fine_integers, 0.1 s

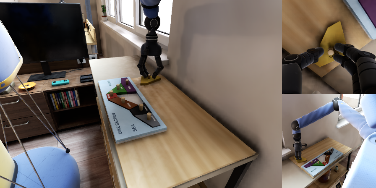R 770 -104 52, 0 -1 -100, -62 79 0, 24, tips 0 -24 177, 15 23 178, -15 22 178. Camera 379 -801 388, 38 78 -50, 90 -43 1
77029,-10412,5175,10213,-29674,92,2392,0,-2407,17677,1517,2250,17823,-1517,2221,17810

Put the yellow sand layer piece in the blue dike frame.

77072,-10404,5138,10212,-29675,89,1684,0,-1907,17677,1517,1750,17823,-1517,1721,17810
